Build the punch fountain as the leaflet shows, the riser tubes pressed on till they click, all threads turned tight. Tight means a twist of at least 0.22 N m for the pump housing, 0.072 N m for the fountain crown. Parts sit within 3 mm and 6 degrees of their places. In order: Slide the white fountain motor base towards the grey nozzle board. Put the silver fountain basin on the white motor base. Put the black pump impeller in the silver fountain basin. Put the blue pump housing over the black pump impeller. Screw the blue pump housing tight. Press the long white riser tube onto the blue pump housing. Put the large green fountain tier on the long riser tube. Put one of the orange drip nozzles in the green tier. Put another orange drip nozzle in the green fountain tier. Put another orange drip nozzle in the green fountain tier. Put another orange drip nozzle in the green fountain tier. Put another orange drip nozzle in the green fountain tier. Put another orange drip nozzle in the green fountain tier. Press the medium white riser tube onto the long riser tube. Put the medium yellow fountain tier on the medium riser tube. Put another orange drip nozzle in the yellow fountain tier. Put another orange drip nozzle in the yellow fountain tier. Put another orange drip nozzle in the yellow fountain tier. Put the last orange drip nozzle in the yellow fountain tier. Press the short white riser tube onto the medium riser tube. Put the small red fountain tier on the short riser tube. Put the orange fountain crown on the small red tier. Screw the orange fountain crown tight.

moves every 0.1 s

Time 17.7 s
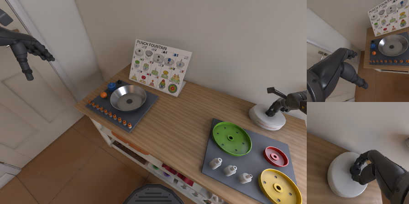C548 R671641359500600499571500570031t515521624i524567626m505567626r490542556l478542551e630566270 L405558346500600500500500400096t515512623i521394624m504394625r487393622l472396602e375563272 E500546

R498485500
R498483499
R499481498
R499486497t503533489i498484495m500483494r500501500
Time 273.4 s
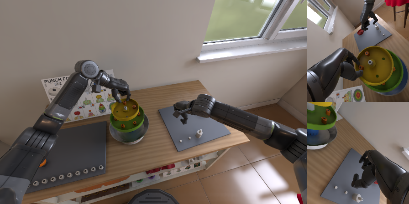C546 R538634352500600499465501594025t516519606i516575607m506544574r490541566l479539560e613586287 L463611363500600500408500462011t515471624i515434625m506456572r490460564l479461558e407594294 E500546

L464486472500497500500t500502500m500500502r500500502l500500501
L456494466500496500500r500500501
L454502464499495500500
L455510465499495500500
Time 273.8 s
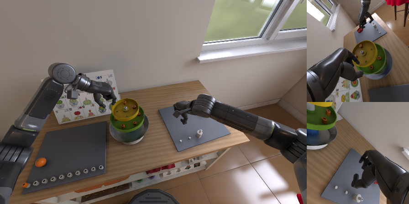C546 R538634352500600500465501594025t516519606i516575607m506544574r490541566l479539560e614586287 L447608350500600500410500456014t515473624i515433625m506456574r490460566l479461559e393594281 E500546

L456517466499495500500
L458521467500496500500
L458523467500496500500
L458523466499496500500e477491446
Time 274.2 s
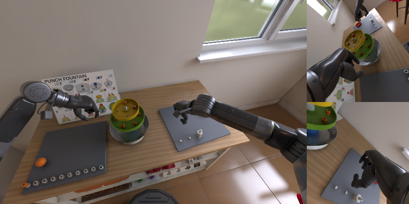C546 R538634352500600499465501594025t516519606i516575607m506544574r490541566l479539560e614586287 L429617337500600501413500451014t515473624i515433625m506456574r490460566l479461559e380592259 E500546

L458523466499496500500
L458523467500496500500
L458524467500496500500e491490452
L459524468499496500500e499499456
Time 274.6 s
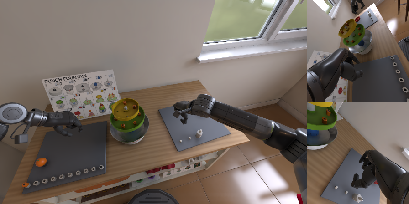C546 R538634353500600500465501594025t516519606i516575607m506544574r490541566l479539560e614586288 L411627323501600501416501445014t515473624i515433625m506456574r490460566l479461559e374588238 E500546

L459524467499495501500e505506459
L458524467499495501500
L458524467499496501500
L459524467499496500500
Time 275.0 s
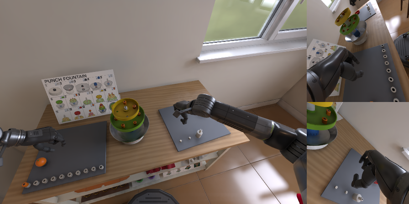C546 R538634353500600500465501594025t516519606i516575607m506544574r490541566l479539560e614586288 L393636310501600501420501440014t515473624i515433625m506456574r490460566l479461559e377591221 E500546

L459524467499496500500
L459525467499496501500
L458525467499496501500
L459524468499495500500
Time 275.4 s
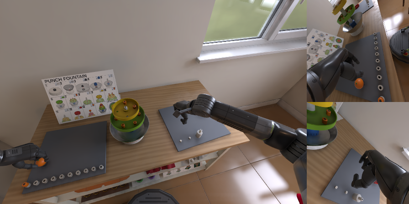C546 R538634353500600500465500594025t516519606i516575607m506544574r490541566l479539560e614586288 L375647296500600501424501435014t515473624i515433625m506456574r490460566l479461559e382594212 E500546

L460524469499495500500
L463522471499496501500
L469518475499497501500
L478512483
